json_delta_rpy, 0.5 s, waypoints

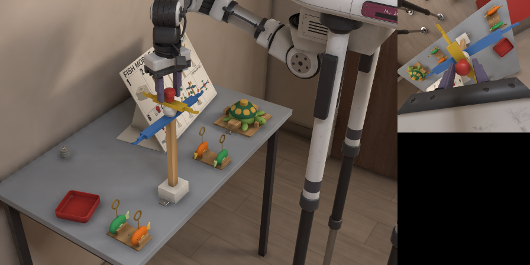R 462 366 344, 1 0 -100, 30 95 1, 40. Base. Camera -285 1292 1040, 47 -67 -57, -82 -57 0

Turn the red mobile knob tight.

{"arm": {"position": {"x": 0.1, "y": 0.0, "z": -0.1}, "rotation": {"roll": -0.6, "pitch": 0.0, "yaw": 65.9}}}
